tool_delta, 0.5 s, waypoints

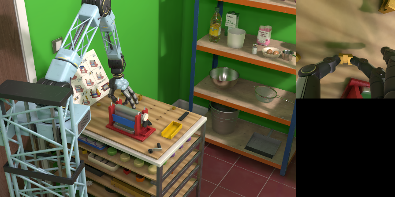R -172 1292 2132, 5 100 -2, 96 -5 -27, 21, tips 0 -24 176, 30 95 177, 0 20 178, -30 95 176. Base. Camera 1347, 0 51 86, 100 0 0

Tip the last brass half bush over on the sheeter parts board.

R500499521501500499485t500511496i500500500m500482493r500500500 B500500500
